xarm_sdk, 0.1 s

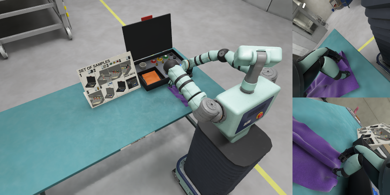R 560 12 14, -1 4 -100, 15 99 4, 32, tips 12 17 104, 18 62 105, 3 62 105. L 349 2 14, 0 3 -100, -3 100 3, 32, tips 13 -17 104, 18 -61 105, 3 -61 105. Base. Camera -321 802 1180, 57 -34 -75, -52 -85 0
right.set_servo_cartesian([560.2, 11.8, 13.9, 177.9, -0.8, 171.5])
right.set_gripper_position(338)
right.move_thumb(12.5, 17.0, 104.3)
right.move_index(18.0, 61.7, 105.4)
right.move_middle(3.2, 61.7, 105.4)
left.set_servo_cartesian([349.2, 2.0, 13.6, 178.4, 0.0, -178.2])
left.set_gripper_position(335)
left.move_thumb(12.6, -17.1, 104.3)
left.move_index(17.6, -61.4, 105.1)
left.move_middle(3.3, -61.4, 105.1)
base.move(0.0, 0.0, 0.0)

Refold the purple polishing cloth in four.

right.set_servo_cartesian([560.1, 9.3, 15.1, 178.2, -0.5, 171.5])
right.set_gripper_position(372)
right.move_thumb(13.5, 14.0, 104.3)
right.move_index(18.0, 62.7, 105.4)
right.move_middle(3.2, 62.7, 105.4)
left.set_servo_cartesian([348.9, -0.4, 14.2, 178.3, 0.0, -178.2])
left.set_gripper_position(360)
left.move_thumb(12.7, -16.8, 104.3)
left.move_index(17.6, -63.5, 105.1)
left.move_middle(3.3, -63.4, 105.1)
base.move(-0.1, 0.0, 0.0)
